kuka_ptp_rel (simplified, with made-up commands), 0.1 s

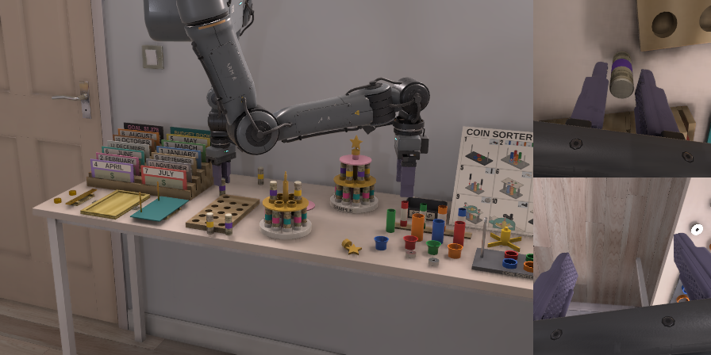R joints 13 -4 -21 89 6 -103 15, 483 -87 287, 0 0 -100, 0 100 0, 94. L joints -11 69 -91 72 12 -3 -125, -49 563 56, 0 0 -100, -58 -82 0, 29. Torso joints 785. Base. Camera 309 -1626 824, -9 94 -32, 100 9 -1

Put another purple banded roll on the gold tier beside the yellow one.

L: PTP_REL {A1 0.05, A2 -0.20, A3 0.02, A4 -0.23, A5 -0.08, A6 0.04, A7 0.01}
L: GRIP(17.2)
